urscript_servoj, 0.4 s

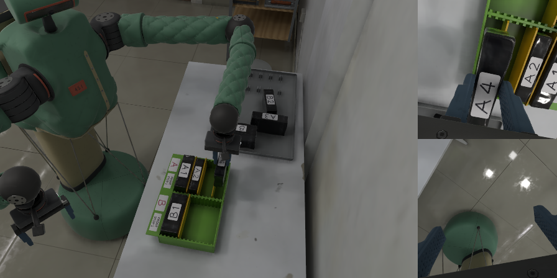R joints 106 92 -89 132 101 -103 60, 485 -499 233, 0 0 -100, -32 -95 0, 110. L joints 96 27 -91 99 96 -91 2, 759 -18 174, 0 1 -100, -94 -33 0, 31. Torso joints 524. Camera 1077 -668 1104, -33 58 -75, 86 50 1
servoj([1.8571, 1.6103, -1.5604, 2.3000, 1.7603, -1.7944, 1.0389]) # right
rq_move(0) # right
servoj([1.6818, 0.4630, -1.5908, 1.7339, 1.6685, -1.5848, 0.0333]) # left
rq_move(183) # left
set_torso([0.524])

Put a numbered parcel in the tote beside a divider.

servoj([1.8575, 1.6104, -1.5600, 2.3011, 1.7608, -1.7943, 1.0396]) # right
servoj([1.6654, 0.4482, -1.5943, 1.7198, 1.6505, -1.5694, 0.0340]) # left
rq_move(205) # left
